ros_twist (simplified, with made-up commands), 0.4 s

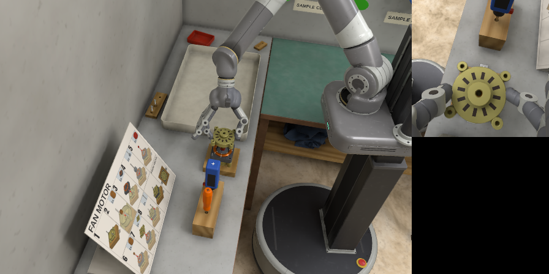R 510 45 161, -1 50 -87, 100 1 0, 73, tips 0 -51 176, 30 103 173, 0 45 178, -30 94 176. Camera 572 1062 1255, 0 -67 -74, -100 -4 3

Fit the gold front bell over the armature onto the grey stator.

twist: {linear: {x: -0.001, y: 0.001, z: -0.026}, angular: {x: 0.02, y: -0.01, z: -0.02}}
gripper: {position: 0.058}
thumb: {thumb_x: 0.000, thumb_y: 0.000, thumb_z: 0.000}
index: {index_x: 0.000, index_y: 0.000, index_z: 0.000}
middle: {middle_x: 0.000, middle_y: 0.000, middle_z: 0.000}
ring: {ring_x: 0.000, ring_y: 0.000, ring_z: 0.000}
